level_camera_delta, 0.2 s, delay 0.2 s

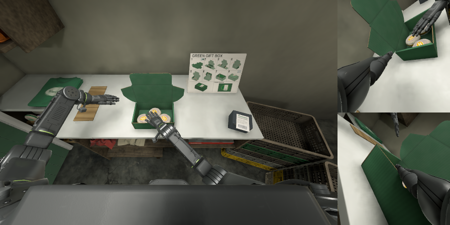R -101 666 364, -22 94 28, -54 -35 77, 24, tips 45 88 63, 22 120 82, 4 128 86, -15 122 82, -33 103 72. L -381 554 419, 0 100 0, -73 0 -69, 24, tips 47 -87 63, 22 -119 83, 3 -129 86, -15 -121 82, -33 -103 71. Base. Head 0 55. Camera 1521, 0 82 57, 100 0 0

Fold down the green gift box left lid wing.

R502511499500500497504t504496504i500502498m500500500r500500500l499500500 L514500553500498500501t500500500i500498497m501500500 B500500500
